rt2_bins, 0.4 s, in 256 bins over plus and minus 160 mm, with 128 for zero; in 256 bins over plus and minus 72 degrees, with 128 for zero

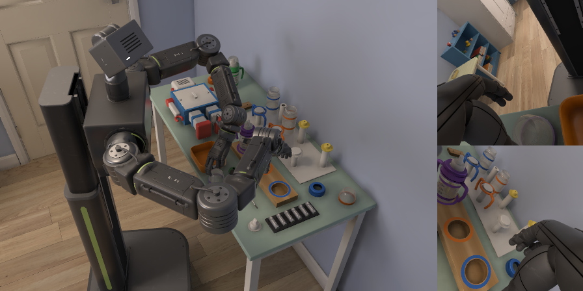R 520 -86 202, 0 0 -100, 65 76 0, 80, tips 13 -7 104, 18 85 105, 3 85 105, -11 86 102, -24 84 88. L 343 42 76, 0 0 -100, 64 76 0, 74, tips 13 4 105, 19 -83 105, 5 -83 106, -8 -34 56, -18 -33 50. Base. Camera 241 -1026 1147, 8 74 -67, 99 -10 0

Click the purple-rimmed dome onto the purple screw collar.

0 128 128 128 128 128 128 1 128 128 128 128 128 128 128 128 128 128 128 128 128 128 128 129 125 97 128 128 128 49 127 125 128 128 133 128 128 131 128 128 128 128 128 128 128 128 128 128
